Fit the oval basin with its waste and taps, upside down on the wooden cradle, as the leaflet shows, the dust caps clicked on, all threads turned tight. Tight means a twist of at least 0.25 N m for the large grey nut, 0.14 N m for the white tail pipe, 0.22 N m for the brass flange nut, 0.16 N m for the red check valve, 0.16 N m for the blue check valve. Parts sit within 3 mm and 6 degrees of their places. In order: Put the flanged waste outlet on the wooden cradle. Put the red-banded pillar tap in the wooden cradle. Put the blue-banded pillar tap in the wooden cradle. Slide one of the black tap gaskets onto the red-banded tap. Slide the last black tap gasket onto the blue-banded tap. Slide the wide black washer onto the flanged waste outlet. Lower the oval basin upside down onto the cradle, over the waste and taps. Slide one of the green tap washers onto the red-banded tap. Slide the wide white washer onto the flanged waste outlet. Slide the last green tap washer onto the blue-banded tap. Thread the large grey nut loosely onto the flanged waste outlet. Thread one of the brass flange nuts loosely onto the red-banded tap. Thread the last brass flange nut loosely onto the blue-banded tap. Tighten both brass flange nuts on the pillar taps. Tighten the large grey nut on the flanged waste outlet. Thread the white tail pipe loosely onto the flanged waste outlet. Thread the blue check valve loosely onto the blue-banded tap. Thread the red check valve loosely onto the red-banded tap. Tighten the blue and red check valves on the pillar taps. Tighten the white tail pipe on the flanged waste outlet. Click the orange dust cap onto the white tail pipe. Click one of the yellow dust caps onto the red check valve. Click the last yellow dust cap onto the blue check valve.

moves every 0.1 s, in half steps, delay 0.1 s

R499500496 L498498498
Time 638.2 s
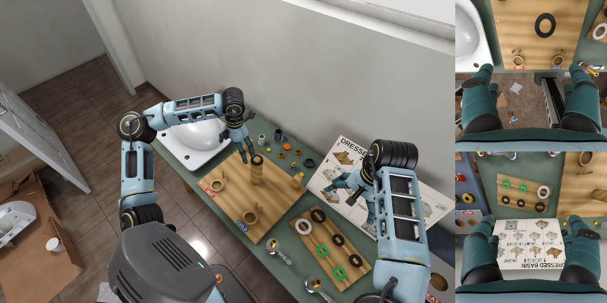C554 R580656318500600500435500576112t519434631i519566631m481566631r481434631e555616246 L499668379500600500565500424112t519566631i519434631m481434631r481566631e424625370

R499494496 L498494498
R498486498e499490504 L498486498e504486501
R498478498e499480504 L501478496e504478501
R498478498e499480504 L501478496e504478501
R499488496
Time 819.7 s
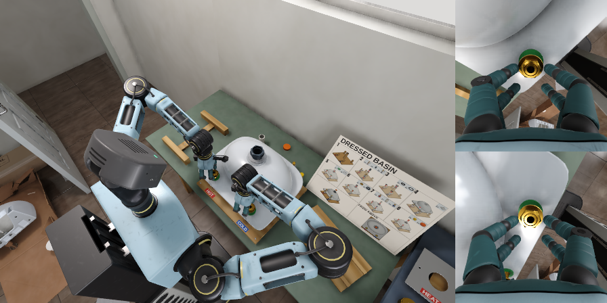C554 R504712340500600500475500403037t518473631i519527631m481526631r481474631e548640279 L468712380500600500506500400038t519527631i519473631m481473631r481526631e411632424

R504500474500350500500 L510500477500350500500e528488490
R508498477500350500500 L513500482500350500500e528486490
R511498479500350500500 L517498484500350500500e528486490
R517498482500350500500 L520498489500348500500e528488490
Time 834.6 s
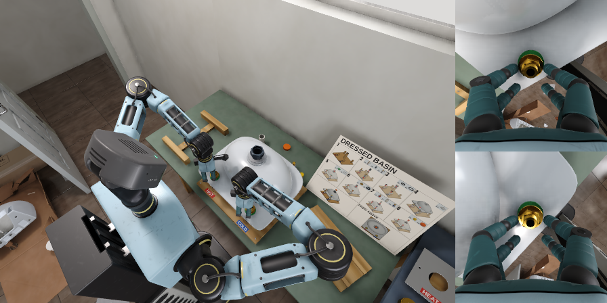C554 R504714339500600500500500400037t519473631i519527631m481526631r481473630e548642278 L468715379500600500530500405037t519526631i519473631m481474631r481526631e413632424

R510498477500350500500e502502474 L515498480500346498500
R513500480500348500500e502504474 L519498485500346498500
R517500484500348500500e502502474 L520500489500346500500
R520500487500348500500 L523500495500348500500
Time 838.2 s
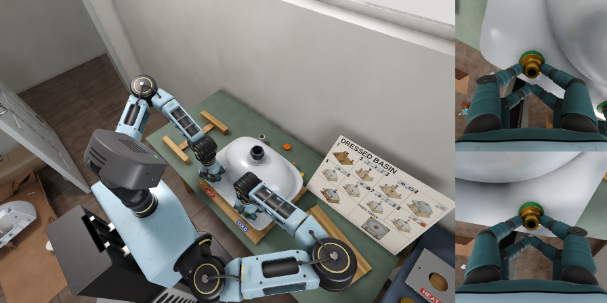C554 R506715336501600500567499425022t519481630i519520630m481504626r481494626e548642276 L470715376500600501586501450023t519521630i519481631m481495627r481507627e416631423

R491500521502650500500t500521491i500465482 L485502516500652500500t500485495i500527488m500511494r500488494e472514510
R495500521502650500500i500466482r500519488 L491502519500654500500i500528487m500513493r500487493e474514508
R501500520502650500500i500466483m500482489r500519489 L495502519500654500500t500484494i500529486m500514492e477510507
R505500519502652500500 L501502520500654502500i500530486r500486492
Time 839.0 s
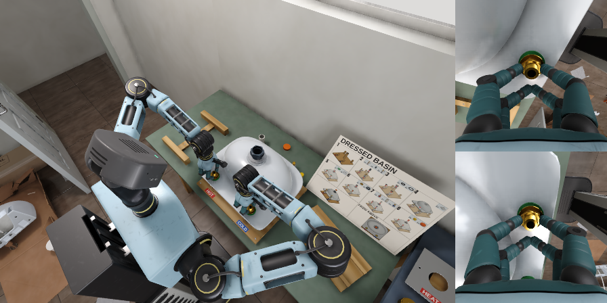C554 R507715343500600500415500447022t519480630i519519630m481504626r481494627e548642281 L469715383500600501435501424023t519520630i519481631m481496627r481506627e410635425

R522500501500652500500t500520492i500469485m500484490r500517490 L519502507500652500500t500485494e512504500
R523500495500652498500 L520502501500654500500r500488493e521506497
R519500493500644498500i500470486m500484491r500516491 L521502497500646502500e523500497
R513500492500602498500t500519492m500485491 L515502496500604502500e521504497
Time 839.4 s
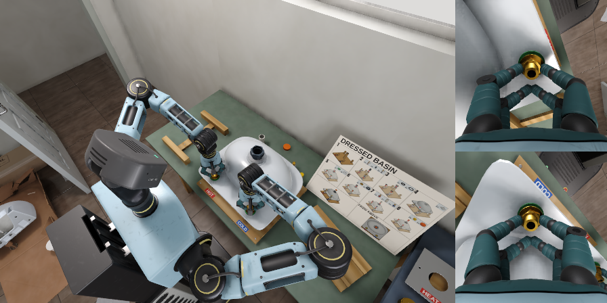C554 R510715343500600500405500531022t519480630i519519631m481505626r481494627e548642279 L473715385501600500400501502023t519520630i519481631m481495627r481506627e412635425

R507500495500556500500 L507502497500556500500
L500502498502522500500i500529486m500513492r500487493
hold
Lt500483494i500530485m500514492r500486492
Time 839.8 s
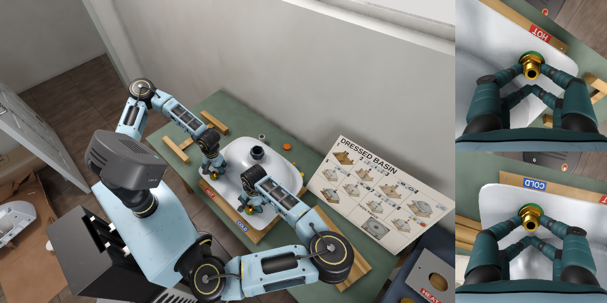C554 R512715342500600500421500561022t519480630i519519631m481505626r481494627e548642278 L474715384500600500407500536023t519520630i519481631m481496627r481506627e414636424

hold
Rt500510497i500484495m500492496r500508496 L496500499500498500500t500491497i500516494m500508496r500492496
R498500500500496498500t500500501i500501500m500499500r500499500 L496500499500496500500t499500500i500500501m500499500r500501500
Rt500498500i500502500m500502500r500498500 L498500500500494500500t500502500i500498500m500498500r500502500
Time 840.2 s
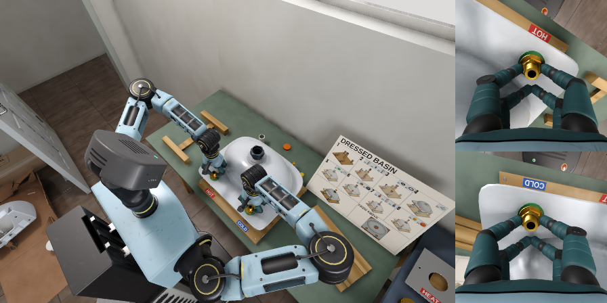C554 R512715343500600500421500561024t519480631i519520631m481505627r481493627e548642278 L474715384500600500407500536024t519521630i519481631m481495627r481507627e414636424

R498500500500494498500t500496500i500504500m500504500r500496500 Lt500504500i500496500m500496500r500504500
R494500501500468500500t500493500i500506500m500513502r500488502 L494502499500468500500t500507500i500494500m500486502r500512502
R487500504500424500500t500493500i500507500m500516503r500486503 L486500500500424500500t500507501i500493500m500484503r500514503
R481500503500382500500t500498500i500504500m500515503r500487503 L480500499500382500500t500502501m500485503r500513503e486496502
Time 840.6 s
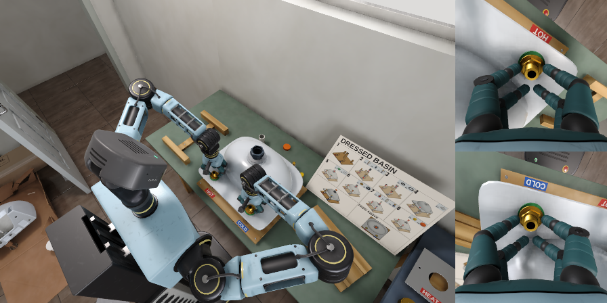C554 R511715343500600500411500546036t519473631i519526631m481515629r481484629e548642279 L473716385500600500402500519036t519528631i519475631m481484629r481517629e413636425

R475498502500360500500i500501500m500510502r500491502 L476498496500360500500t500499500i500498500m500490502r500509502e484492502
R474498498500352500500r500494501 L475498492500352500500t500498500e488492500
R475498494500350500500m500503501 L478498486500350500500r500503501e492496501
R477500488500348500500 L480500483500348500500e496494499
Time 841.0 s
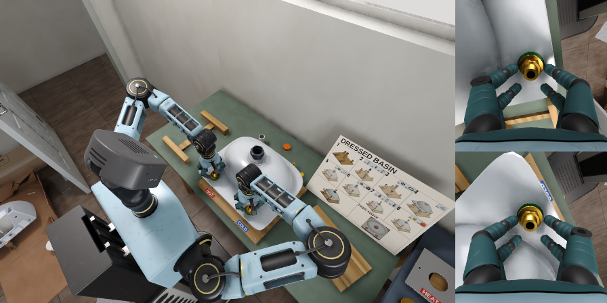C554 R507715343500600500406500466037t519473631i519527631m481525631r481475631e548642281 L470715384500600500419500441038t519527631i519473631m481475631r481525631e410635425

R480500483500348500500 L485500479500348500500m500499500e502494498
R485500479500348500500m500501500 L489500476500348500500r500501500e511490496
R489498476500348500500 L494500475500348500500
R494498475500348500500 L500500474500348500500
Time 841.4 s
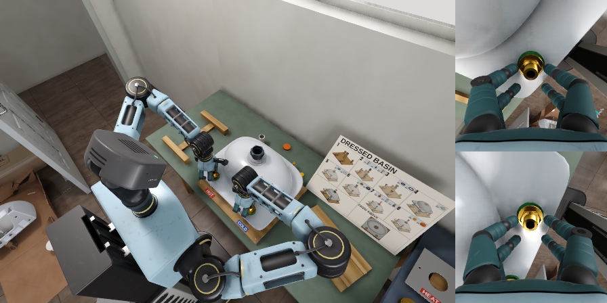C554 R505715340500600500466500406037t519473631i519527631m481526631r481474631e548643280 L468716380500600500494500400038t519527631i519473631m481474631r481526631e412633424

R498500475500348500500e503498478 L506498475500348498500
R504500476500348500500e501498478 L512498477500348498500
R510500477500348500500e502496472 L513500480500348498500
R513500480500348500500 L517500484498348500500e528490490
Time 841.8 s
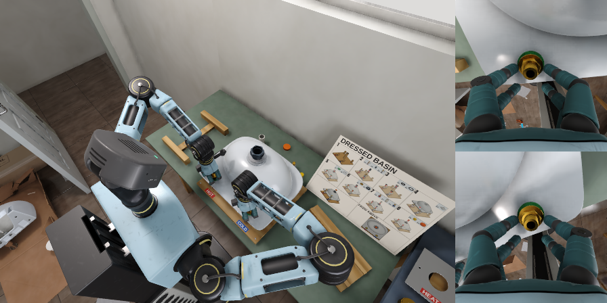C554 R505715337500600500551500414037t519473631i519527631m481526631r481474631e548642276 L469715377500600501573500432038t519527631i519473631m481474631r481527631e416632423

R517500482500348500500 L520500489498348500500e528488488
R518498487498348500500 L523498493500348500500
R522498491498348500500 L522498499500348500500
R523498497500348500500 L522498503500348498500
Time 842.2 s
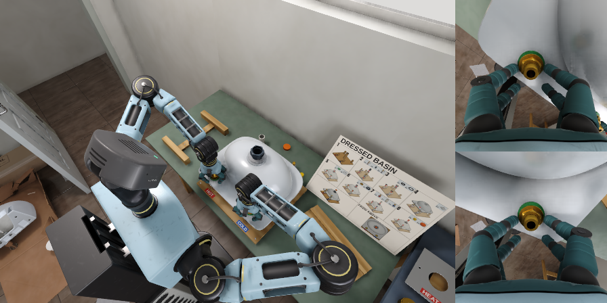C554 R508715334500600500599500485037t519473631i519527631m481526631r481474631e548643272 L473715375500600500599500513038t519527631i519473631m481474631r481527631e420630421

R522500503500348500500e502502486 L521500509500348498500
R521500509500348500500e501498496 L516500515500350498500
R518500513500348500500e499498504 L513500518500350500500e505488495
R514498516500348500500e500500510 L509498520500348500500e499486496
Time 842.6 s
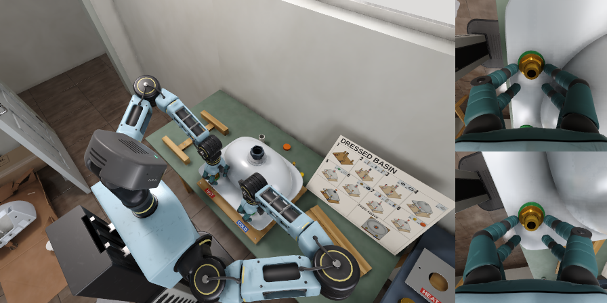C554 R512715335500600500575500566037t519473631i519527631m481526631r481474631e549643270 L476716378500600500554500584038t519527631i519473631m481474631r481527631e421629421

R509498520500348500500e500500514 L505498521500348500500e496488497
R505500517500374500500e500500516 L501498518500374500500e494494499
R502500510500420498500 L498500512500422500500e496496499
hold
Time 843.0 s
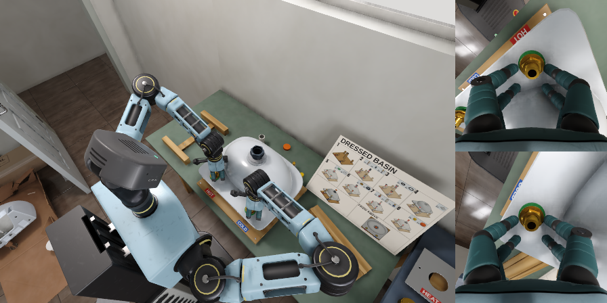C554 R514715338500600500511500599037t519473631i519527631m481526631r481474631e549643273 L477715381500600500483500599038t519527631i519473631m481474631r481527631e421628420

hold
R498498500500498500500
hold
hold
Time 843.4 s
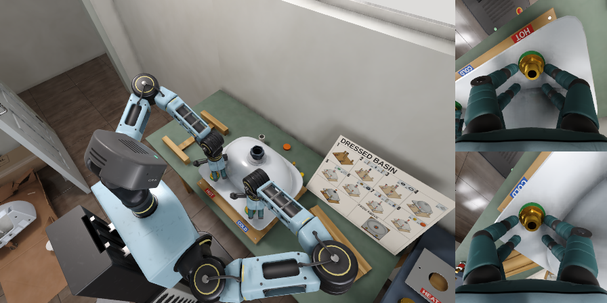C554 R514715338500600500505500600037t519473631i519527631m481526631r481474631e548643273 L477716381500600500479500598038t519527631i519473631m481474631r481527631e420628420

R500500500500502500500t500505500i500494500m500495500r500505500 Lt500494500i500506500m500505501r500494500
R500500498500504500500t500511500i500488500m500488500r500511500 L498498500500504498500t500488500i500513500m500511501r500488500
R498500498500506500500t500511500 Lt500497499i500505499m500504499r500496499
R498500498500508500500t500506498i500489497m500489497r500511497 L498500498500506500500t500495498i500509497m500508497r500492497
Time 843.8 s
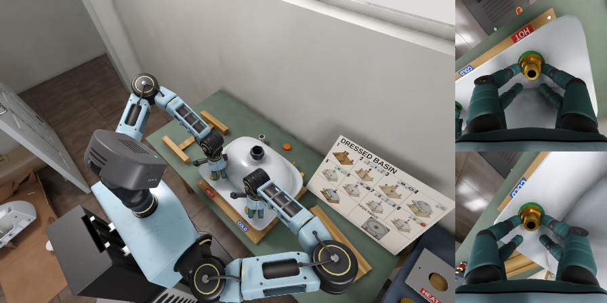C554 R514715338500600500507500600025t519480631i519521632m481518631r481482631e548643273 L477715381500600500480500598026t519521632i519479632m481481631r481519631e420628420

R498500498500510500500t500515493i500474488m500478489r500522489 L499502496500510500500t500491498i500512496m500510497r500490497
R499502496500520500500t500525487i500461476m500468479r500533479 L499500496500522500500t500490498i500513496m500511497r500489497
R496500489500556500500t500526486i500460474m500472480r500529480 L500500490500556500500t500490498i500513497m500509498r500491498
R493500483500598500500t500528486i500459474m500475483r500525483 L498502484500596500500t500489497i500515496m500506498r500494498
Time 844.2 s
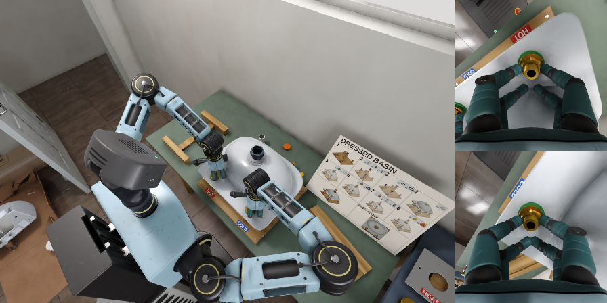C554 R514715338500600500520500598022t519481630i519519631m481505625r481495625e549643272 L477715381500600500493500600024t519520631i519480631m481491628r481509628e420628420

R489500480500626500500 L495502479500624500500i500516495m500505498r500495498
R485500481500640500500e499498492 L489502478500636500500t500488496i500518494m500504498r500496498e506508501
R480500485500642500500e500496498 L485502479500640500500t500487496i500519493m500505498r500495498e504506501
R478500486500644500500e499496504 L483502481500642500500t500487495i500520492m500505497r500494497e500506502
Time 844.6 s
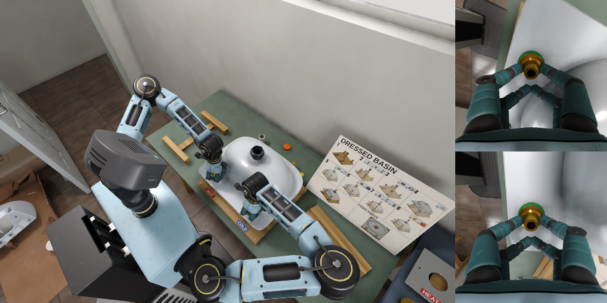C554 R512716335500600500582500557022t519481630i519519631m481505626r481495625e549643270 L476715377500600500562500579023t519520631i519480631m481493627r481507627e421629421

R477500492500644500500e501498508 L480502487500642500500t500486495i500521492m500506497r500493497e493510505
R476500496500644502500e500500514 L477502490500642500500t499485494i500522491m500507496r500492496e489510506
R475500502500644502500e499500518 L477502494500640500500t499484494i500524490m500508496e485510508
R477500507500646502500e499500522 L476502500500640500500i500525489m500509495r500491495e480510509
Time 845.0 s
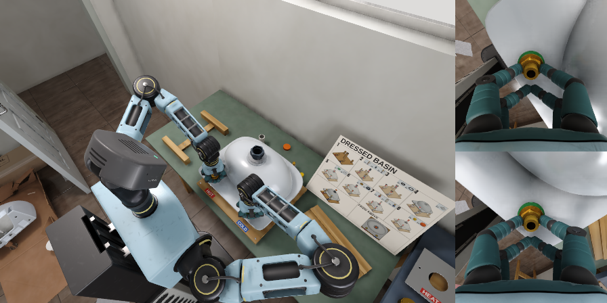C554 R508716334500600500598500478022t519481630i519519631m481505626r481495625e548643272 L473716376500600500600500508023t519519631i519480631m481494627r481506627e420631421

R478500511500646500500 L477502505500640500500t500483494i500526489m500510495r500490495e476512511
R482500513500644500500 L478502509500642500500t500482493i500527488m500512494r500489494e474510510
R485500516500644500500 L480502511500642500500i500528487r500488494e474510508
R489500519500644500500 L483502516500642500500t500481492i500530486m500513493r500487493e472506508
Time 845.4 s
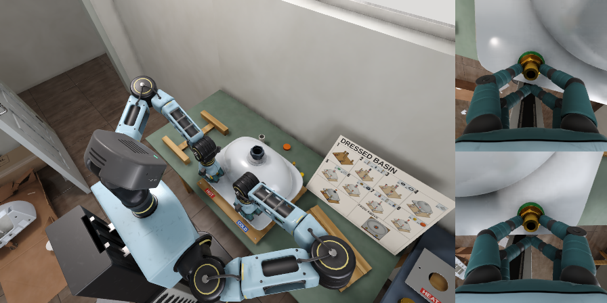C554 R505716337500600500549500413022t519481630i519519631m481505626r481495625e548643277 L469716377500600501574500433023t518519631i519480631m481494626r481506626e416632423

R495500521500644500500 L487502518500640500500t500480492i500531485m500514492r500486492
R499500522502644500500 L493502521500640500500t500479491i500532484m500515491r500485491
R503500521502646500500 L497502522500640500500i500533483m500516490r500484490
R507500519502646500500e498500512 L501502522500642500500t500478490i500534482m500517489r500483489e488508502
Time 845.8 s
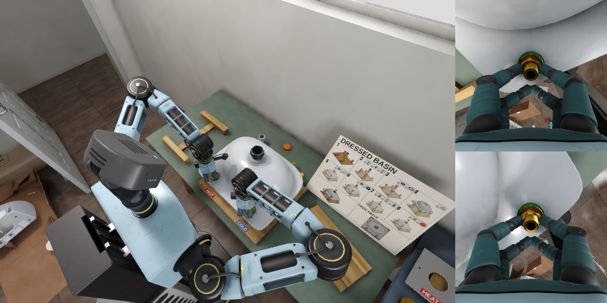C554 R505716340500600500468500405022t519481630i519519631m481505626r481495625e548643280 L468716380501600500502500400022t518519631i519480631m481494626r481505626e412634424

R512500516500646500500e499496508 L507502521500642500500
R516500513500644500500 L511502518500642500500t500477489i500536480m500519488r500481488
R519500509500644498500 L514502516502640500500
R519500505500644498500 L518502513502640500500t500475488i500537478m500521486r500479486
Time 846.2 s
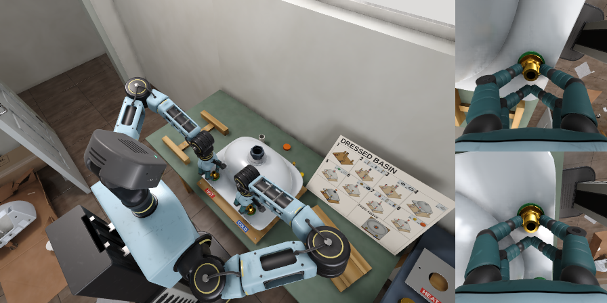C554 R507716343500600500408500460022t519481630i519519631m481505626r481495625e548643281 L469716384501600500429500430022t518519630i519481631m481495626r481505626e410635425

R520500499500644498500 L521502509502640500500i500538478m500522486r500478486e516504498
R521500497500640500500 L521502505502636500500t500474488i500539477m500523485r500477485
R517500495500614500500 L518502501500612500500t501473487i500540476m500523484r500477484
R511500494500582500500e499496494 L512500498500580500500t501472486i500541474m500524483r500476483
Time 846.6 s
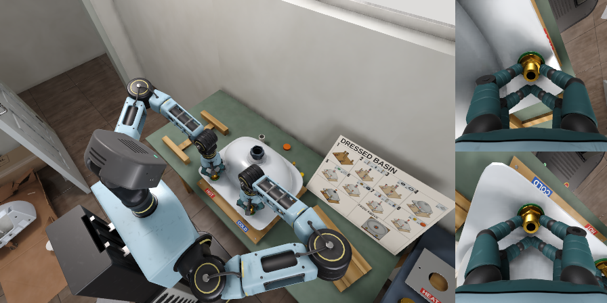C554 R511717343500600500407500537022t518481630i519519631m481505626r481495625e548644279 L472717385500600500400500499022t518519630i519481631m481495626r481505626e412636425

R505500495500546498500 L509500497500546500500
hold
hold
hold
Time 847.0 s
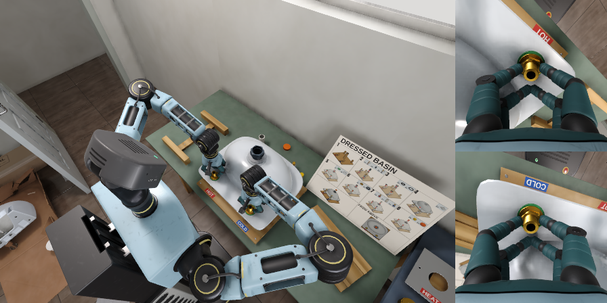C554 R512716343500600500416500554022t518481630i519519631m481505626r481495625e548643278 L473717385500600500402501519022t520519630i519481631m481495626r481505626e413636425

R500500500500502500500
hold
hold
R500500498500516500500 L503500496502522500500
R503500496500526498500 L507500497502540500500
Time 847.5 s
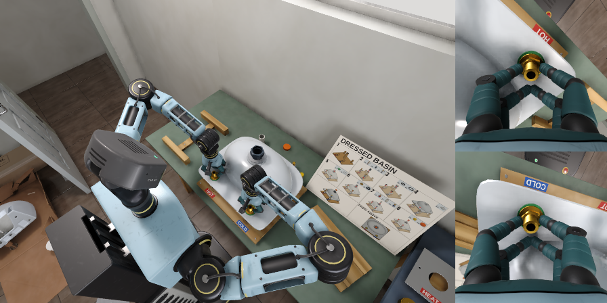C554 R512716343500600500416500554022t518481630i519519631m481505626r481495625e548643278 L473717385501600500402501520022t520519630i519481631m481495626r481505626e413636425

R503500496500526498500 L505500497500540500500
hold
hold
Ri499459474
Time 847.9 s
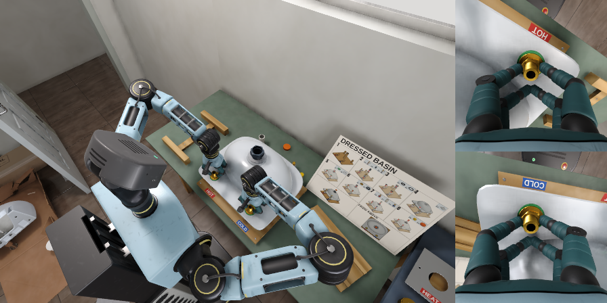C554 R512716342500600500422500563022t517481630i519519631m481505626r481495625e548643277 L474716385501600500407501537022t521519630i519480631m481495626r481505626e413637425

Ri499459474 Lt497472486i501542473m500525482r500475482
Ri498459474 Li501542473
Rt501515495i499477490m500487493r500513493 Lt499485494i501524490m500514492r500487492
Rt500499500i500499500m500501500r500501500 Lt501500500i500501500m500499500r500501500
Rt500498500i500502500m500502500r500498500 Lt501502500i500498500m500498500r500502500
Rt500496500i500504500m500504500r500496500 Lt500504500i500496500m500496500r500504500
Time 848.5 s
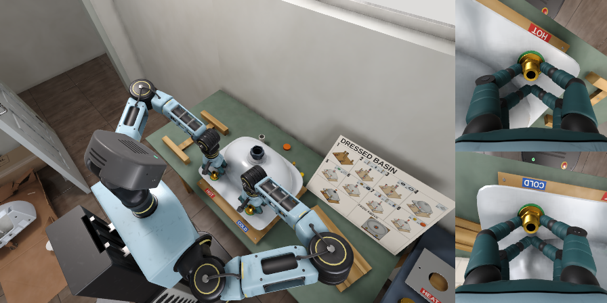C554 R512716342500600500423500564026t517479630i519521631m481507626r481494626e548643278 L474716385501600500407501537026t522521631i519479631m481493627r481507627e413637425

Rt501494500i500506500m500511502r500488502 Lt499507500i500493500m500488502r500512502
Rt501493500i500506500m500514503r500486503 Lt498508500i500493499m500486503r500515503
Rt501498501i500506500m500514504r500486504 Lt498503501i500495500m500486504r500514504
Ri500501500m500510503r500490503 Li500499500m500490503r500510503
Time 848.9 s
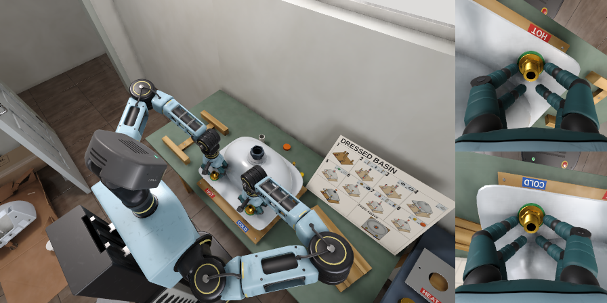C554 R512717342500600500423500564039t518472631i519527631m481519629r481481629e548643278 L474717385500600500408501538040t520528631i519472631m481480629r481520629e414637425

Rm500506502r500493502 Lt499498500i500502500
Rm500504501 Li500502500m500496501r500504501
L500500500
hold
Rt500499500
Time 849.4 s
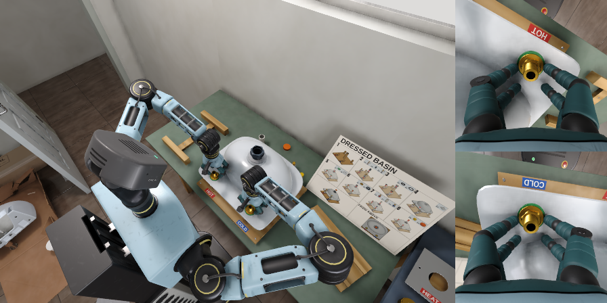C554 R512717342500600500423500564037t518474631i519527631m481526631r481474631e548643278 L474717385501600500408501538037t519526631i519473631m481475631r481526631e414637425

Rr500499500 Lm500498500
R500488500 L500486498
R498466498 L500462498e495478495
R507438493t500503499i500497499m500496499r500503499 L500430498500496500500t500505500i500495500m500492500r500505500
R519414483t500507498i500491498m500491498r500509498 L502396498502490500500m500494500
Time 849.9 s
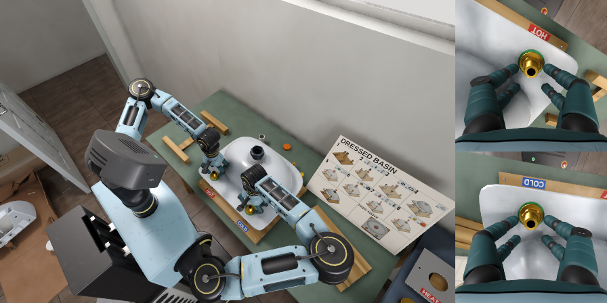C554 R513712342500600500423500564037t518474631i519526631m481525631r481474631e548641276 L475712385501600500407501538038t519527631i519473631m481472631r481527631e412634424

R546410467t500503500i500497500m500496500r500503500 L509388497502464500500m500496500
R577422445t500499501i500501501m500502501r500499501 L521400497500428502500e502454484
R604440427r500496501 L531424499500396502500e517456480
R622456415 L537444498500380500500r500501500e523458479
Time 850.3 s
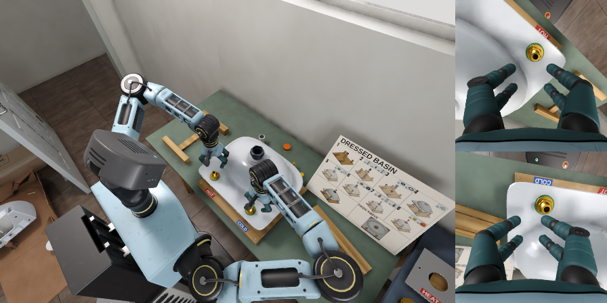C554 R523699335500600501423500564032t518476631i519524631m481523631r481477631e547639262 L477695385500600500400500505046t519531631i519469631m481468631r481531631e412626422

R627466410 L539454498500374500500e528462478
R627472410 L536460500500372500500e526464478
R625474410 L535462499500372500500e528466476
R625474412 L535462499500372498500e526466474
